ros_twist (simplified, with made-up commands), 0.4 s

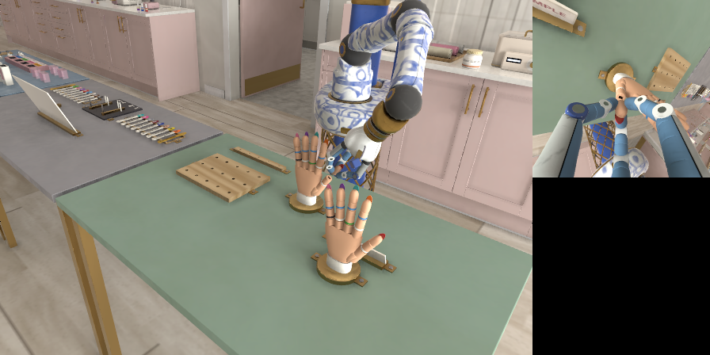R 573 67 148, -18 -51 -84, -45 -72 54, 12, tips 0 -14 146, 12 7 146, -12 7 146. Base. Camera 1477 210 622, -82 -31 -49, -36 93 2

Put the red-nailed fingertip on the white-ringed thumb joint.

twist: {linear: {x: -0.003, y: -0.004, z: -0.008}, angular: {x: 0.00, y: 0.00, z: -0.01}}
gripper: {position: 0.000}
thumb: {thumb_x: 0.000, thumb_y: 0.000, thumb_z: 0.000}
index: {index_x: 0.000, index_y: 0.000, index_z: 0.000}
middle: {middle_x: 0.000, middle_y: 0.000, middle_z: 0.000}
cmd_vel: {linear: {x: 0.000, y: 0.000}, angular: {z: 0.000}}
